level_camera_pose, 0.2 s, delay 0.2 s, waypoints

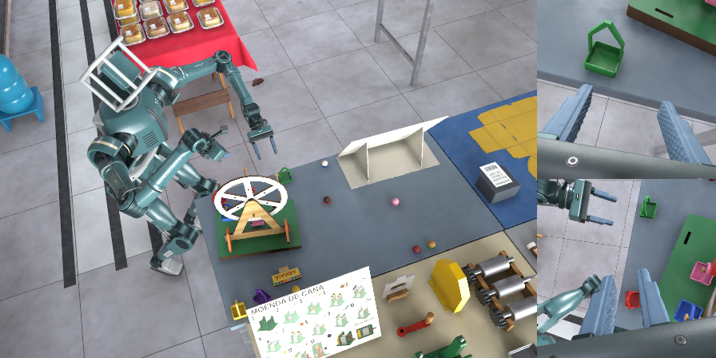R -276 1246 1092, 31 84 45, 65 16 -74, 22. L -144 1549 1327, 29 61 -74, -93 -1 -37, 68. Base. Camera 1631, -7 79 61, 100 9 0
R431812523531584545565516426022 L464887582529561426407499463068 B500500500

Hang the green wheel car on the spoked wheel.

R431811523531584545565516426022 L464887582528561426407500464068 B522529467
